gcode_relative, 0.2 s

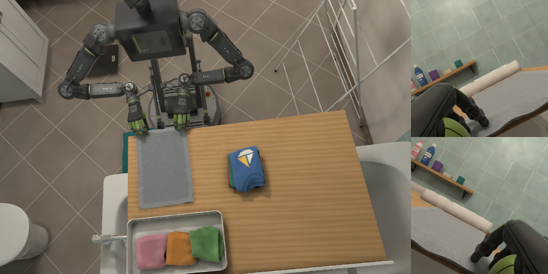R 431 -96 856, 67 23 -71, 73 0 69, 35, tips 15 22 124, 21 61 126, 4 81 125, -12 64 122, -28 60 109. L 426 59 856, 66 -23 -71, -73 -1 -68, 34, tips 15 -21 124, 21 -59 126, 4 -82 125, -13 -63 122, -27 -60 110. Base. Camera 1077 297 2248, -38 -7 -92, 8 99 -11

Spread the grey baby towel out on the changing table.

T1 G91 G1 X2.0 Y-0.7 Z1.7 A0.0 B0.0 C0.0 S32.2
T1 M100 (index) 0.0 -3.6 0.1
T1 M100 (ring) -0.1 -4.7 0.0
T1 M100 (little) -0.4 -4.5 0.0
T2 G91 G1 X2.0 Y-0.9 Z2.0 A0.0 B0.0 C0.0 S30.9
T2 M100 (index) 0.0 4.5 -0.8
T2 M100 (ring) -0.1 4.7 0.1
T2 M100 (little) -0.3 3.6 0.1
